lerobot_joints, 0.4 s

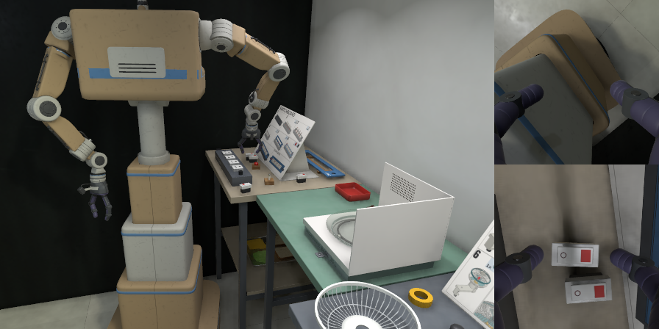R joints 53 56 -108 86 -16 -23 -166, 370 -404 911, 37 3 -93, 7 -100 0, 58, tips 0 -37 146, 0 37 147. L joints -30 18 -41 73 -1 -46 -77, -55 224 757, -18 -2 -98, 53 84 -11, 58, tips 0 38 146, 0 -37 147. Torso joints 755. Base. Camera -1364 -357 1454, 94 -2 -34, -1 -100 1
{"right_j1.pos": 52.6, "right_j2.pos": 56.0, "right_j3.pos": -108.2, "right_j4.pos": 86.0, "right_j5.pos": -16.5, "right_j6.pos": -23.4, "right_j7.pos": -166.4, "right_grip.pos": 46, "right_thumb_x.pos": 0.0, "right_thumb_y.pos": -37.1, "right_thumb_z.pos": 146.3, "right_index_x.pos": 0.0, "right_index_y.pos": 37.3, "right_index_z.pos": 146.7, "left_j1.pos": -29.6, "left_j2.pos": 18.4, "left_j3.pos": -41.5, "left_j4.pos": 73.0, "left_j5.pos": -1.5, "left_j6.pos": -45.6, "left_j7.pos": -77.0, "left_grip.pos": 46, "left_thumb_x.pos": 0.0, "left_thumb_y.pos": 37.7, "left_thumb_z.pos": 146.3, "left_index_x.pos": 0.0, "left_index_y.pos": -37.0, "left_index_z.pos": 146.7, "t1.pos": 754.8, "forward.pos": 0.0, "left.pos": 0.0, "turn_left.pos": 0.0}

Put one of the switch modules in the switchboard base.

{"right_j1.pos": 50.6, "right_j2.pos": 54.4, "right_j3.pos": -108.6, "right_j4.pos": 82.9, "right_j5.pos": -13.3, "right_j6.pos": -22.4, "right_j7.pos": -167.4, "right_grip.pos": 46, "right_thumb_x.pos": 0.0, "right_thumb_y.pos": -37.0, "right_thumb_z.pos": 146.3, "right_index_x.pos": 0.0, "right_index_y.pos": 37.8, "right_index_z.pos": 146.6, "left_j1.pos": -29.5, "left_j2.pos": 18.4, "left_j3.pos": -41.5, "left_j4.pos": 73.0, "left_j5.pos": -1.5, "left_j6.pos": -45.6, "left_j7.pos": -77.0, "left_grip.pos": 47, "left_thumb_x.pos": 0.0, "left_thumb_y.pos": 38.3, "left_thumb_z.pos": 145.9, "left_index_x.pos": 0.0, "left_index_y.pos": -38.1, "left_index_z.pos": 146.7, "t1.pos": 754.8, "forward.pos": 0.0, "left.pos": 0.0, "turn_left.pos": 0.0}
